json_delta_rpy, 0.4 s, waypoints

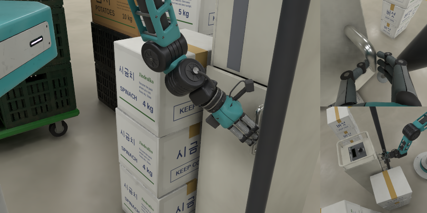R 520 380 580, 79 6 -61, 8 -100 0, 14, tips 0 -15 122, 19 14 123, 0 14 123, -19 14 123. Camera 379 -306 989, -12 88 -46, 99 14 1

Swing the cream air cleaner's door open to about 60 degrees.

{"arm": {"position": {"x": -0.4, "y": -0.1, "z": 0.1}, "grip": 0.04, "thumb": {"thumb_x": 0.0, "thumb_y": 1.0, "thumb_z": 0.2}, "index": {"index_x": 0.0, "index_y": -7.8, "index_z": 0.1}, "middle": {"middle_x": 0.0, "middle_y": -7.8, "middle_z": 0.1}, "ring": {"ring_x": 0.0, "ring_y": -6.4, "ring_z": 0.0}}}
